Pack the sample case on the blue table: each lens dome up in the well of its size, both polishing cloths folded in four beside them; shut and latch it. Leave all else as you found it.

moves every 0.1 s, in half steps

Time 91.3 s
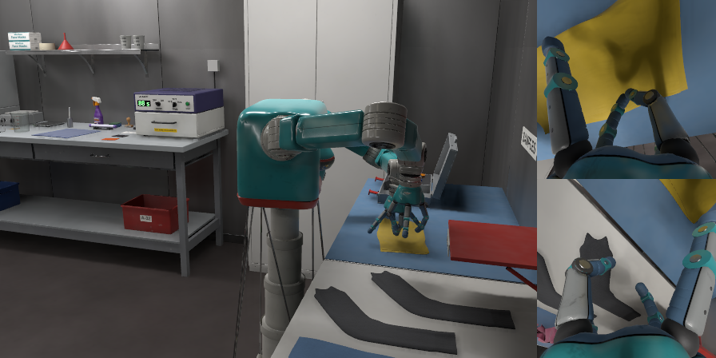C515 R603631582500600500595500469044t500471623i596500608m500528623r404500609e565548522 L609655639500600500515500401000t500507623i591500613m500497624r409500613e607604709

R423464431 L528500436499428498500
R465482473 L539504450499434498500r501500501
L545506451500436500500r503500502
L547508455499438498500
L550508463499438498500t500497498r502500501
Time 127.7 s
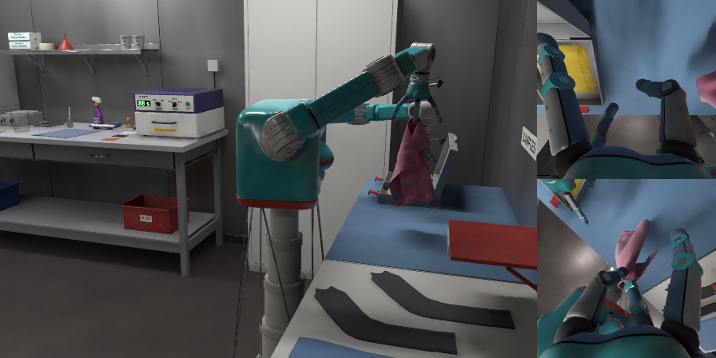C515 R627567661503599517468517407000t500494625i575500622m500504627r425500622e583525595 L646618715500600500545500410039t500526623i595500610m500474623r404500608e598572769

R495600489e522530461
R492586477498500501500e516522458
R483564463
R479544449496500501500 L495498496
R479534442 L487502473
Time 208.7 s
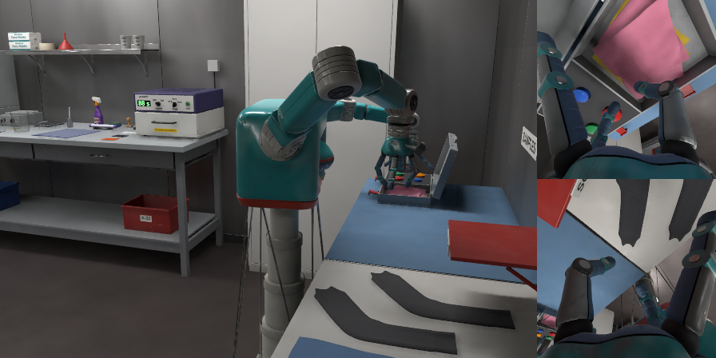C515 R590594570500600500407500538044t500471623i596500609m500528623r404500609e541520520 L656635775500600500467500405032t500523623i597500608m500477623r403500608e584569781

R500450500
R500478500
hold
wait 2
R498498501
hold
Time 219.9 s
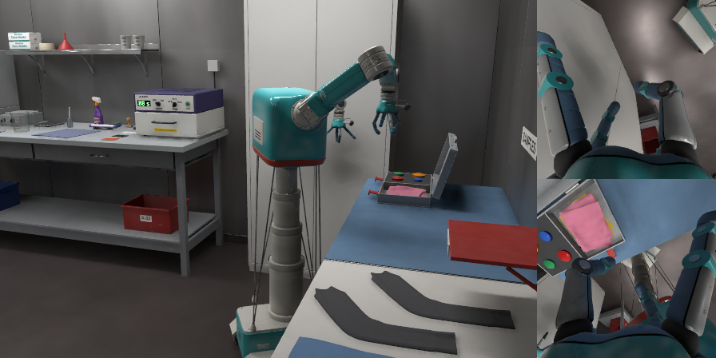C515 R622588742500600500400500499044t500471623i596500609m500528623r404500609e594519677 L604635957500600500507500400032t500523623i597500608m500477623r403500608e535569936

B500500500
Lt500496501i493500506m500501501r507500506
Lt500482500i473500517m500502504r529500518
Lt500465495i449500523m500504506r551500523
L497496499t500460488i432500518m500505506r568500518
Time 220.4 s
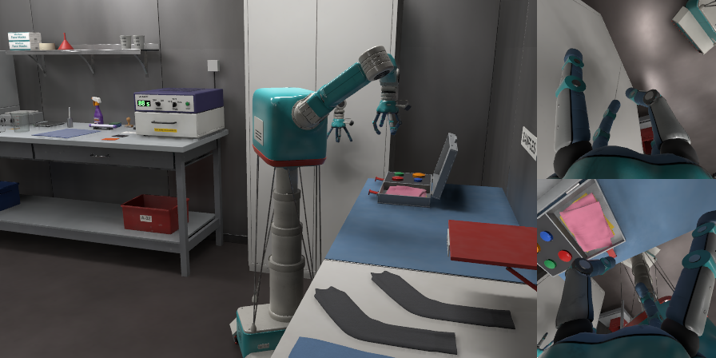C515 R622588742500600500400500499044t500471623i596500609m500528623r404500609e595519678 L604635957500600500507500400016t500508624i576500623m500478627r424500623e535569936

Lt500470488i446500509
L502498499
Lt500494496i485500499m500502500r514500499
Li489500497m500506498r511500497
Lt500502501i490500490m500510489r510500489
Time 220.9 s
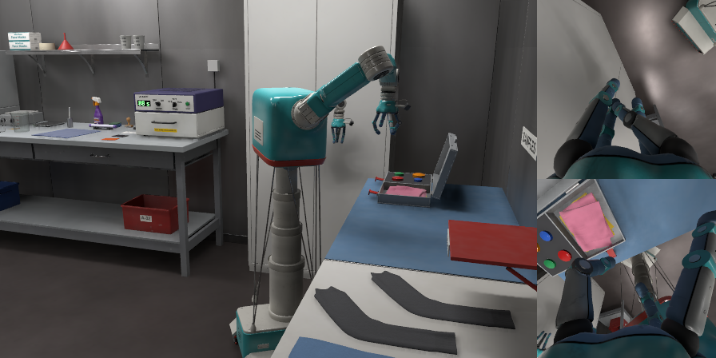C515 R622588742500600500400500499044t500471623i596500609m500528623r404500609e594519677 L604635957500600500507500400000t500482615i520500631m500478631r482500631e535569936

R499498498 Lt500513507i490500474m500508474r507500475
Lt500517508i502500464m500503464r500500462
Lt500516508i507500469m500502466r491500470
Lt500513506m500505477r492500483
R498498501 L496498501t500505501i503500493m500497491
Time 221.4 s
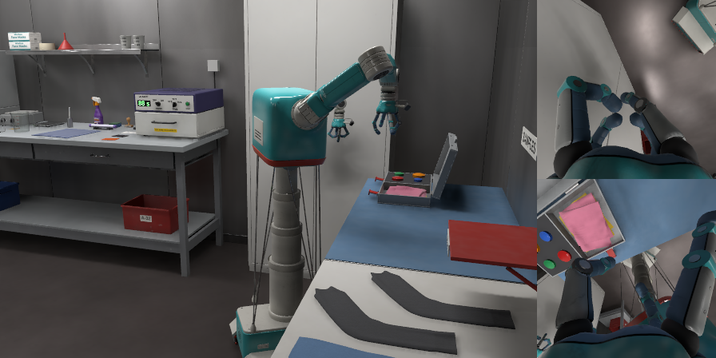C515 R622588742500600500400500499044t500471623i596500609m500528623r404500609e594519677 L604635957500600500507500400002t500498623i517500592m500482594r483500594e535569936

Lt500503500i503500498r496500498
R501498502500498500500t500498500m500502500 L499496498500502500500t500501501m500498497r498500497
R521500510496478498500t500492500m500508500 L507494464504520495500
R548506519493450493500 L517492420508542490500m500500499
R564510525489436491500 L521492398509552489500
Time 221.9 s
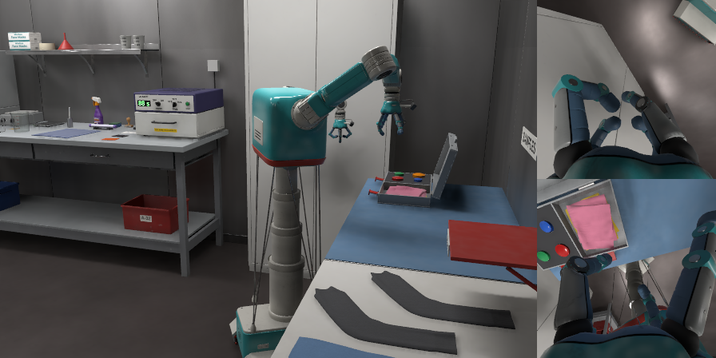C515 R627589744502600497402502481055t500465624i596500609m500534623r404500609e598519681 L606634949504600503491503400006t500500623i519500591m500480591r481500591e533568936

R566510528489432491500 L522490392508554487500
R564508528492434491500e533504543 L522490395508556487500
R565508526491432489500 L521490393510556486500
R564508525489432491500 L521490393510556486500
R565508526487432492500 L522492395509556489500
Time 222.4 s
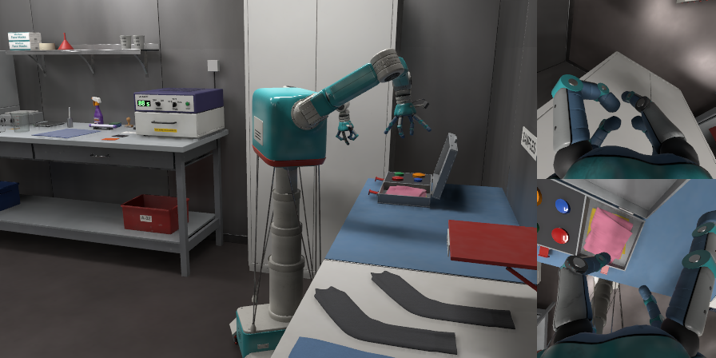C515 R648592752515598492438503422060t500463624i596500609m500536623r404500609e608521693 L613632916520598506439518423006t500500623i520500591m500480591r481500591e533567936

R568506527486434493500 L522492395509556489500
R566504528482434495500 L522492395508556487500
R565502526479436497500e526512550 L522490395508554487500
R565500526478436495500e524510554 L522490395508554487500
R565500526476436497500 L521492398508554487500
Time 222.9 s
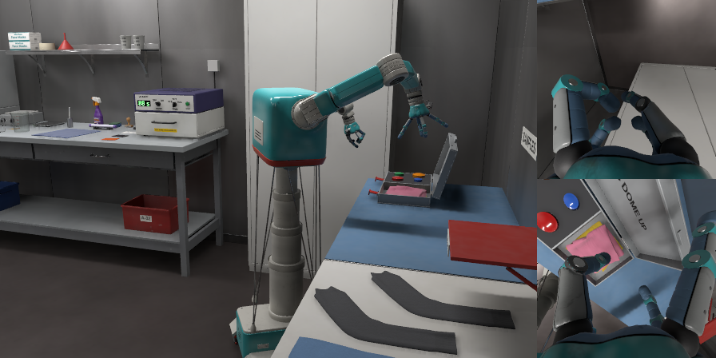C515 R665593759525596486488489401060t500463624i596500609m500536623r404500609e615526706 L619630890533595502413530460006t500500623i520500591m500480591r481500591e544572933

R565498526473436499500 L522492395511556488500
R565496526473436499500 L522490395511556488500
R565498526474436498500 L522490395508556487500
R565498526473436496500 L522490395508556487500
R565498526472438497500 L519492399509554489500
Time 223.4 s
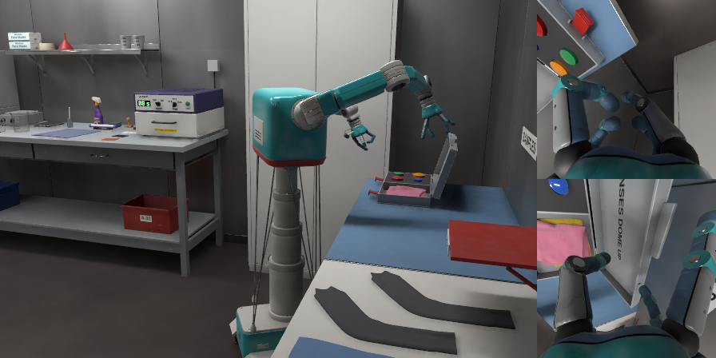C515 R686593767537591480549463421060t500463624i596500609m500536623r404500609e621532721 L626628858542590489412544517006t500500623i520500591m500480591r481500591e560578925

R565496526472438497500 L513492432506536491500
R565498526474436498500 L504496473
R563496526474436498500
R559496524473440496500
R540498517482460498500 L498498501500500500500
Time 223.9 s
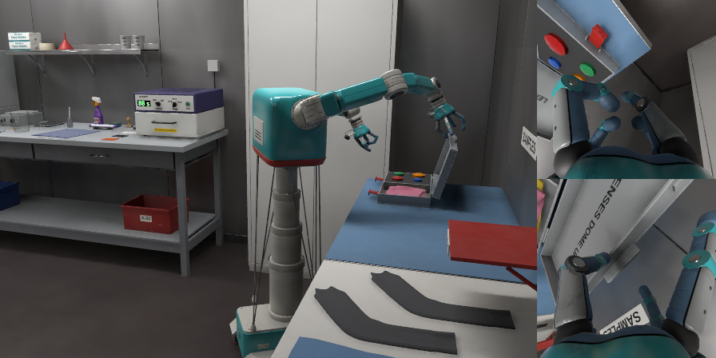C515 R702593773549586483578448465060t500463624i596500609m500536623r404500609e623541734 L628628852543589486415546527006t500500623i520500591m500480591r481500591e565579921

R517498508492482498500
R504496502
hold
R497496499500500500500
L498496501
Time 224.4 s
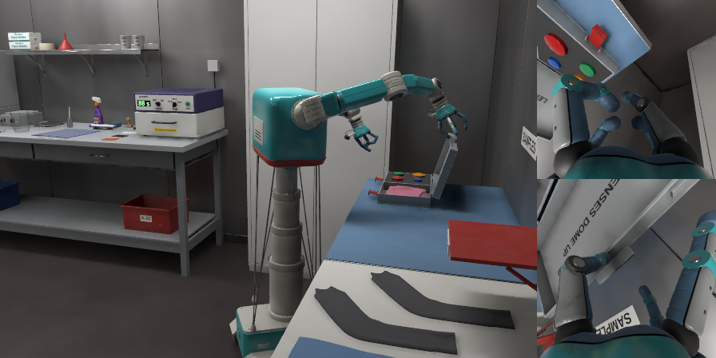C515 R705593775550585483581447474060t500463624i596500609m500536623r404500609e624542736 L628628852543589486415545528006t500500623i520500591m500480591r481500591e565579921

R497498499t500498500m500502500
R488512486500498500500t500497500m500503500
R477532472m500503500
R476540475
R480538492
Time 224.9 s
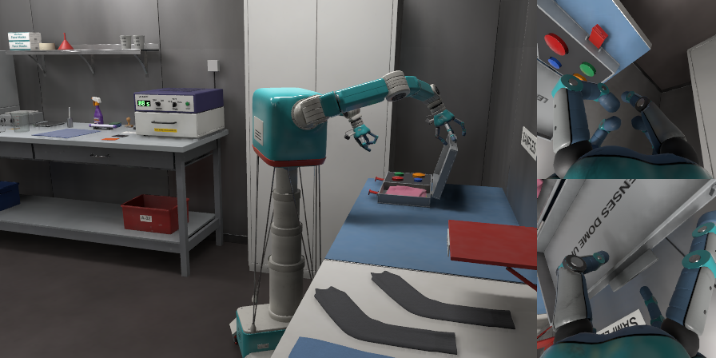C515 R701601770551585484581447474065t500460623i596500609m500539623r404500609e624542729 L628627852543589486415545528006t500500623i520500591m500480591r481500591e565579921

R482538502
R482536505t500503500m500498500
R464522507501500502500t500505499i499500501m500494499e497490492
R439510513t500511498i495500504m500485497r505500505
R430506517t500501500i499500501m500499500r503500503
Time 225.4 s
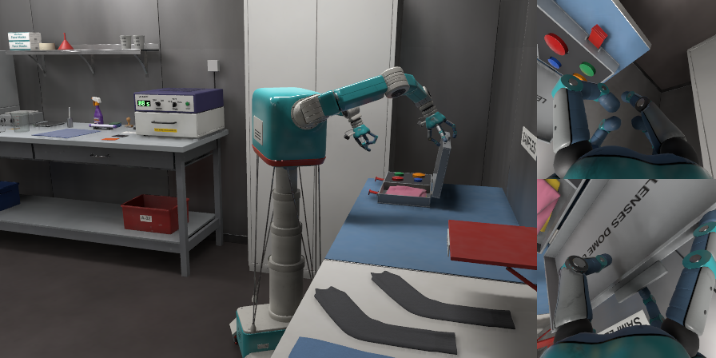C515 R692601774551584483581446476050t500467622i597500608m500531622r401500606e623538727 L627627852543589486415546528006t500500623i520500591m500480591r481500591e565578921

R429504516
R431504515r504500503
R431502515t500502500m500499501r503500503
R433502515t500512500m500489500r502500502
R439502513t500504499m500494499
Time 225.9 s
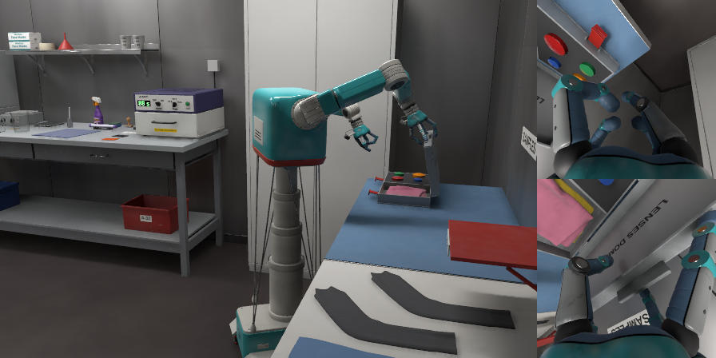C515 R674601779551585483581447476047t500470623i597500608m500531623r405500609e621531726 L628628852543589486415545528006t500500623i520500591m500480591r481500591e565579921

R452500510502500496500t500510497i497500503m500485496r502500501
R465496509501500494500t500516494i495500504m500477491r504500504
R471496510501500494500t500518493i495500504m500476490r505500505
R471498510499500496500t500513495i495500504r505500504
R468500509498500494500t500510497i495500504m500488495r505500504
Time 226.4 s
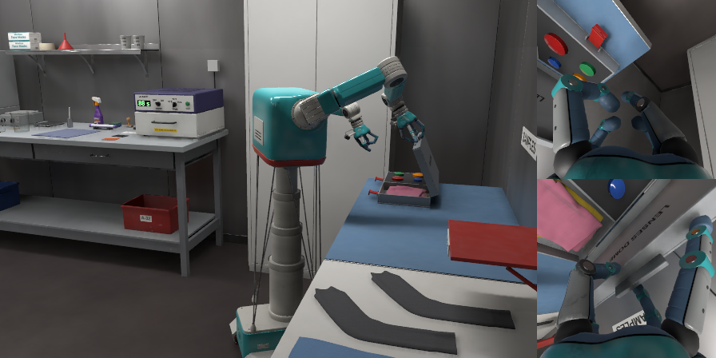C515 R665602782554582483579443475022t500480620i591500613m500516619r410500614e619529727 L628628852543589486415545528006t500500623i520500591m500480591r481500591e565578921

R462502511498500489500t500509497i495500504m500491496r506500504e492486520 L497498499
R456506512498500489500t500507498i494500504m500492497r503500502
R456514512496500491500t500503500i494500504m500495499r502500501
R454520514495500489500t500501500m500499500
R448526515497500488500t500500501i496500502m500502502r497500498
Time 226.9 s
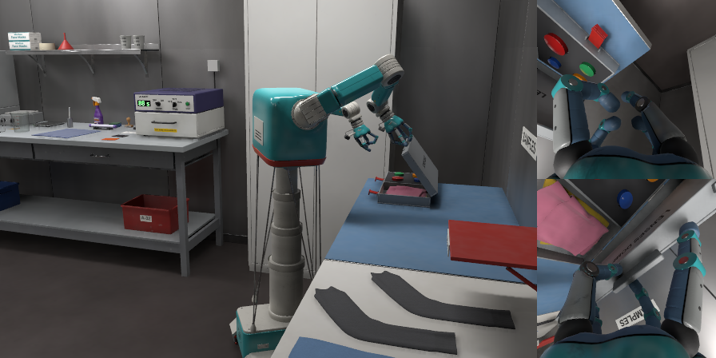C515 R654606785562576481573435477017t500484621i584500618m500514619r419500620e618527733 L628628852543589486415545528006t500500623i520500591m500480591r481500591e565579921

R443532516496500486500t500493503i507500495m500509504r488500491
R445538515496500486500t500492503i510500493m500510504r488500491
R449542514496500491500t500487501i511500492m500513502
R454544514498502494500t500489500i508500493
R464546511500502500500t500492499
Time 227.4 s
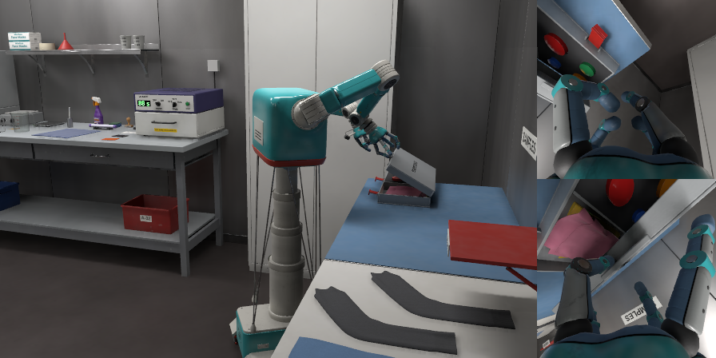C515 R642616789569569479566428479043t500469624i593500612m500526623r411500615e617532747 L628628852543589486415545528006t500500623i520500591m500480591r481500591e565579921

R476550507502500511500i504500497r496500497
R483552504504500514500
R483552504505500511500t500502499r496500497
R485548503503500508500t500504499r497500497
R488544503502500506500t500505500r497500497
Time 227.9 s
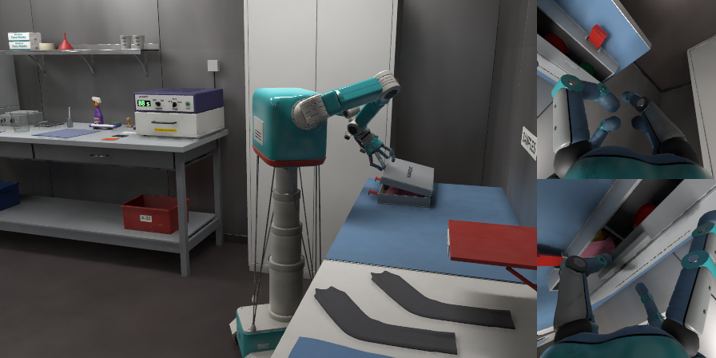C515 R636631791562576480572435477050t500465623i597500608m500529623r407500612e620543750 L628628852543589486415546528006t500500623i520500591m500480591r481500591e565579921

R489540502t500506500r497500497
R491532501502498503500t500506500r496500496
R496526501t500506499
R496528501499500503500
R496528501499500503500t500505499
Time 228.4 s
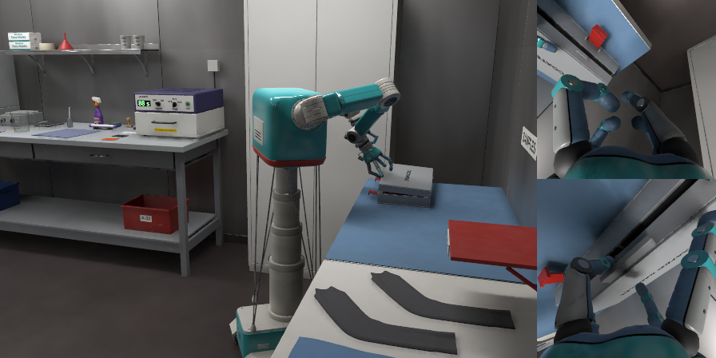C515 R634642791560578481575438477045t500470623i597500608m500529623r408500612e621550752 L627628852543589486415546528006t500500623i520500591m500480591r481500591e565579921

R496526501502500503500
R497516499
Rt500503500
Rt500502500
Rt500501500r495500496
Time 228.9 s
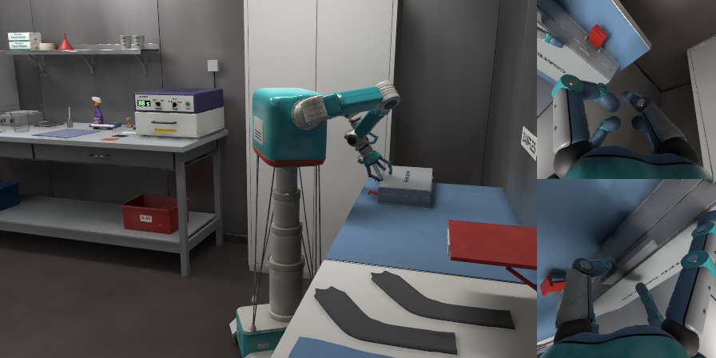C515 R634645791559579482575439476043t500472623i597500608m500529623r408500612e621553752 L627628852543589486415546528006t500500623i520500591m500480591r481500591e565579921

R497498499 L498500497
R482496505r495500495 L492522474
R464490511t500500499r497500497 L484554443
R466462510t500499500e490474514 L479570425
R481432503501500502500t500502500m500498500r499500499e493446493 L479572421500498500500
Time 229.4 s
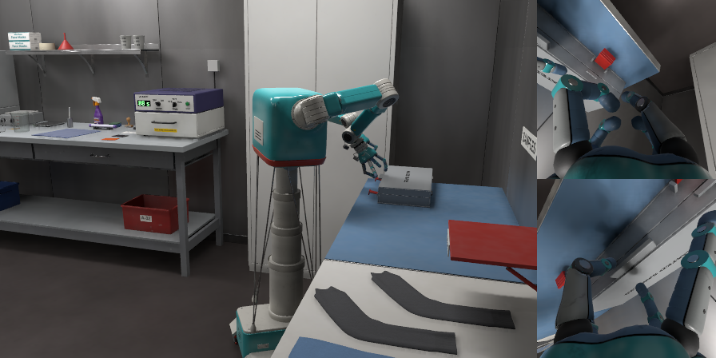C515 R629642793559579482575439476043t500473623i597500608m500529623r405500610e620551755 L625638842543589486415545528006t500500623i520500591m500480591r481500591e570587915

R512430482505500518500t500511500m500489500 L478572423
R546450460511500538500t500511500m500488500 L479570425
R569476445516502549500t500502500m500495499 L488546448
R581498437518502557500t500501500m500498500 L493516478
R579510438518500557500t500502500m500496499
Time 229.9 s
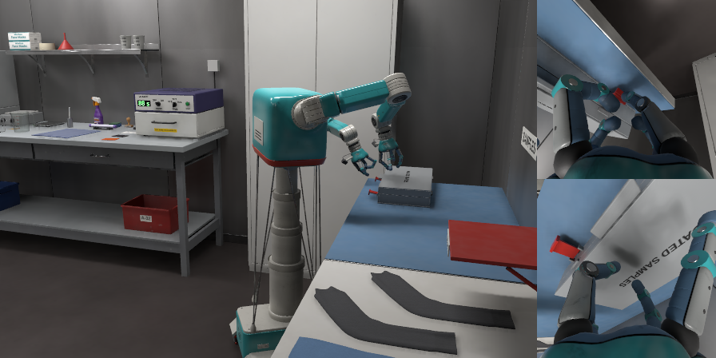C515 R643633781522597493593477470027t500480623i597500608m500520623r406500610e625543726 L621652827543589486415545527006t500500623i520500591m500480591r481500591e575599903

R574514444518498553500t500510496i498500502m500487495r500500499
R550522460513498534500t500501500i499500500m500498500r498500498
R521530481505498516500t500505498i499500501m500492497r499500499
R502534496t500497502i500500499m500504503r496500497
R496534501t500502499i501500499m500497499r497500497
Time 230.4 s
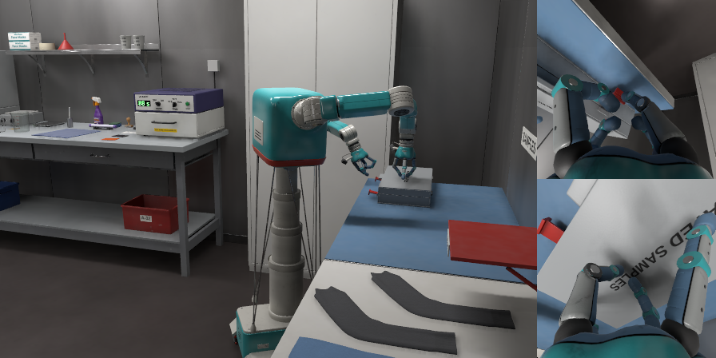C515 R652640774500600500595500470013t500486621i594500610m500512621r407500612e626555715 L621652827543589486415545527006t500500623i520500591m500480591r481500591e575599903

R497534499t500497502i502500498m500504502r497500497
R498532501r498500498
R497528499500500500500i503500497m500505503
R499530498t500494503m500505503
Rt500498502i502500498m500499501r501500501
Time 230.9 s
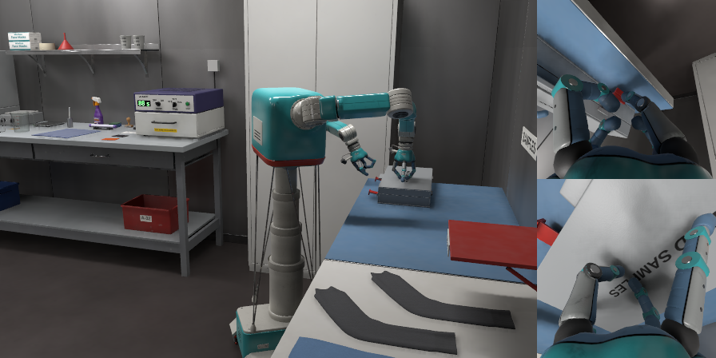C515 R651643774500600501595500470012t500487620i594500611m500513620r404500609e627557715 L620652827543589486415545527006t500500623i520500591m500480591r481500591e574599903

Rt500502500i499500500m500494498r505500504
Rt500506498i497500502m500489495
Rt500506498i496500503m500489495r505500504
Rt500501501i496500503m500494498r505500504
Rt500497504i498500502m500500501r505500504
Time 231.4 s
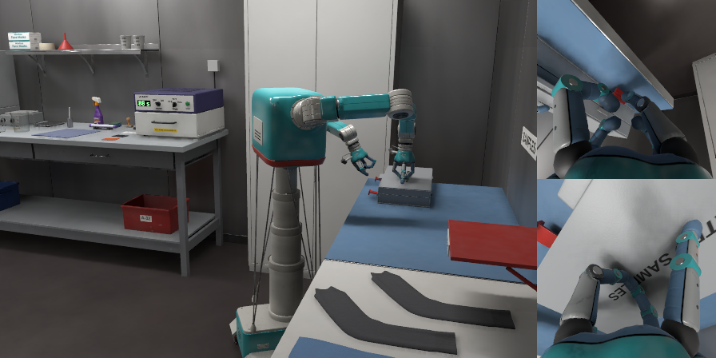C515 R651645775500600501595500470000t500494616i586500617m500504616r410500614e627558716 L621652827543589486415545527006t500500623i520500591m500480591r481500591e575599903

Rt500495504i499500501m500502502r506500504 L504498499
Rt500495505m500504504r506500504
Rt500494506i501500499m500506505r506500504 L504500499
Rt500493506i502500498m500508505
Ri503500497m500509505r502500501
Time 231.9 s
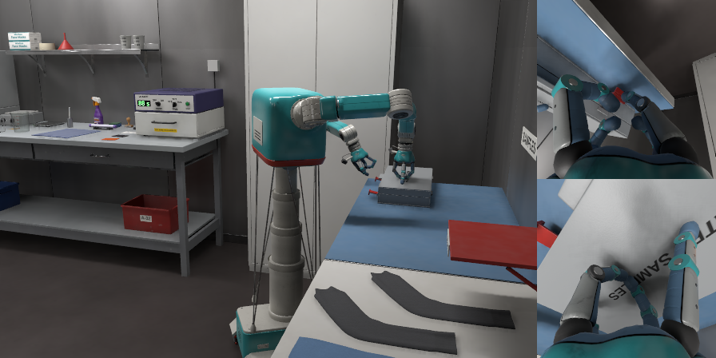C515 R651644775500600501595500470000t500493617i584500618m500504617r415500617e627558716 L621652827543589486415545527006t500500623i520500591m500480591r481500591e575599903

Rt500492506i506500496r499500499
Ri507500495m500510506r497500498 L506508498498500497500
Rt500491506i508500494m500510506r495500497 L514530496495500489500
Rr495500496 L523544492496500483500
Ri504500496m500511506r496500497 L528542491496500483500
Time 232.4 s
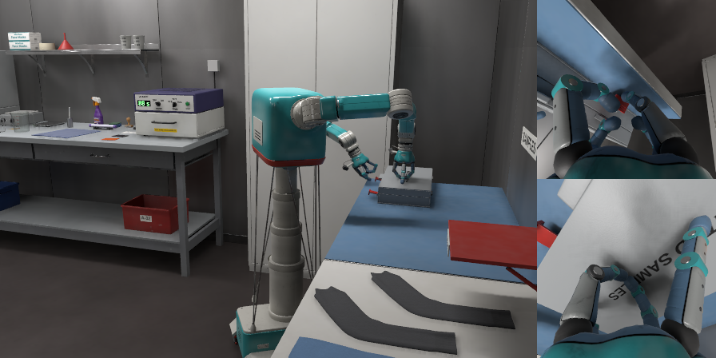C515 R651645775500600501595500470000t500493616i592500612m500505616r410500614e627558716 L625659826551585484419553526006t500500623i520500591m500480591r481500591e573603902

Rr496500497 L529530490496500486500
Ri502500498r495500496 L532514491
Ri503500497 L529496490
L520482494
L511476498
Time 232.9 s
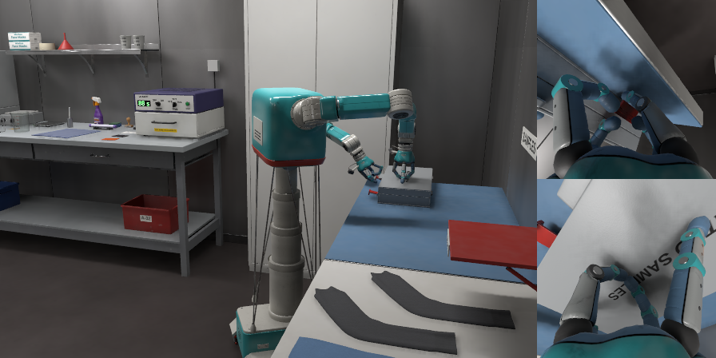C515 R651645775500600501595500470000t500493616i591500613m500505616r406500611e627558716 L631660824555582483422557525006t500500624i520500591m500480591r481500591e574605899

Rr499500499 L508474497
L512474497
Ri504500496 L514476496t500500499
L517478496
L520482494
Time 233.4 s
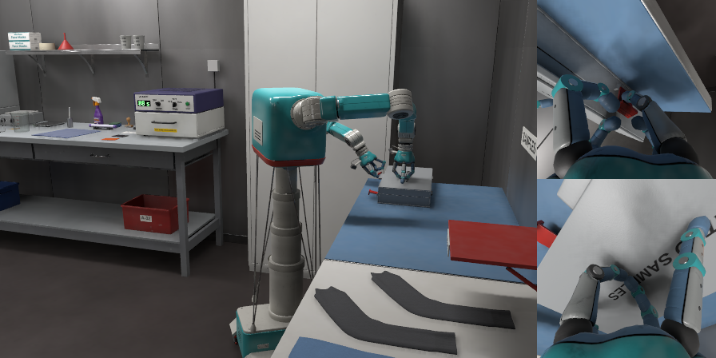C515 R651645775500600501595500470000t500493616i591500613m500505616r407500611e627558716 L634653823555582483422557525006t500500623i520500591m500480591r481500591e576601899

L522486493
L519490492
L520492494
L520494494
L522492493t500499500
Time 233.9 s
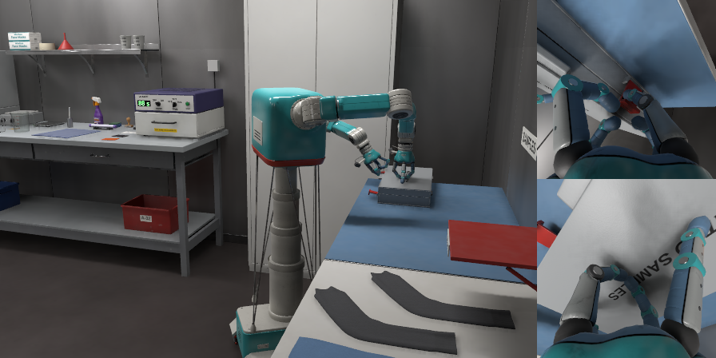C515 R651645775500600501595500470000t500493616i591500613m500505616r407500611e627558716 L638651822554582483422557525009t500503624i520500591m500480591r481500591e579599897

L528494491t500498500
L532494491t500494498
L534496490499500498500t500492497
L537500490t500489495
L534502490t500486494
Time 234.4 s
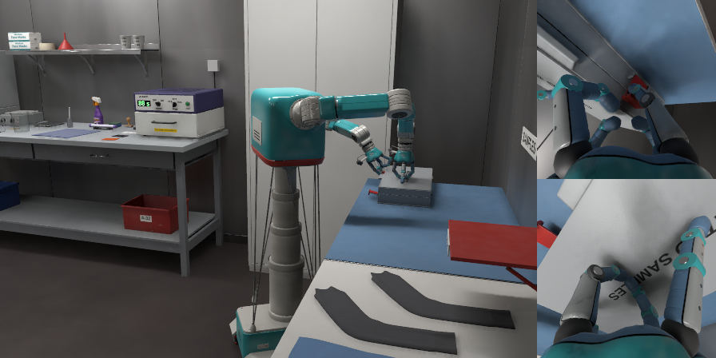C515 R651644775501600501595499470000t500493616i591500613m500505616r407500611e627558716 L640649821553583483421555525020t500514629i520500591m500480591r481500591e581597895

L524506493t500483493
L506508498t500479490
L489508505t500480491
L475504509t500481491
L467486512t500484491
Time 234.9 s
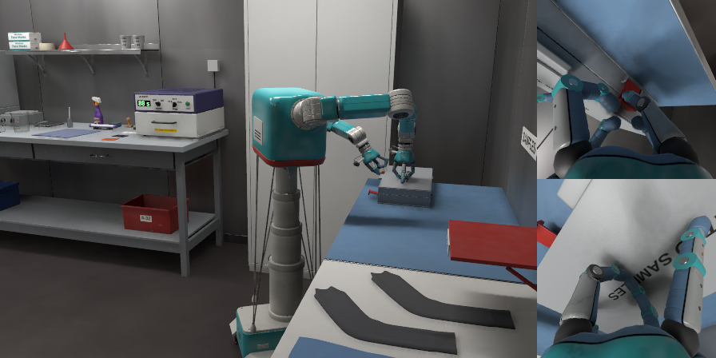C515 R651645775500600501595500470000t500493616i591500613m500505616r407500611e627558716 L636651823554582483421557525006t500500624i520500591m500480591r481500591e579598898

L472456509t500488492
L486432504t500489492e501474516
L493428500t500504502
L496438501t500509505
L498464501t500510506
